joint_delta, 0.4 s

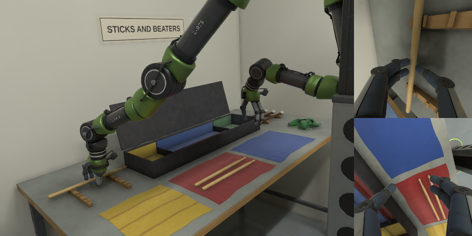R joints -4 -22 128 -17 -70 -155, 382 -229 967, 0 0 -100, -94 34 0, 70, tips 0 -44 145, 12 43 146, -12 43 146. L joints 19 37 30 0 -66 -18, 702 400 831, 66 1 -75, -75 0 -66, 11, tips 0 14 146, 12 -14 147, -12 -15 146. Torso joints 750. Base. Camera -289 822 1295, 72 -65 -24, -68 -73 -8

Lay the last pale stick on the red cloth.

R500500500500500500501t500500500i500500500m500500500 L500500499500500500489t500493497i500506498m500505498 B500500500
